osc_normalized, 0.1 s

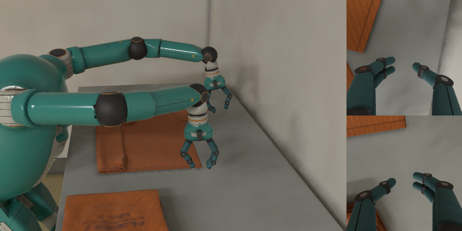R 628 -162 81, 8 0 -100, 100 4 8, 36, tips 0 -26 145, 12 26 146, -12 26 146. L 727 347 80, 24 1 -97, 97 4 24, 37, tips 0 26 145, 12 -27 146, -12 -28 146. Base. Camera 564 -1425 763, -2 93 -38, 100 2 1

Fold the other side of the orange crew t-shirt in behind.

[-0.016, 0.090, -0.011, 0.006, 0.019, 0.010, 0.42, 0.000, -0.019, 0.007, 0.000, 0.006, 0.011, 0.000, 0.010, 0.007, -0.046, 0.088, -0.005, -0.004, 0.042, 0.012, 0.66, 0.000, -0.076, -0.027, 0.000, 0.061, -0.014, 0.000, 0.061, -0.014, 0.000, 0.000, 0.000]
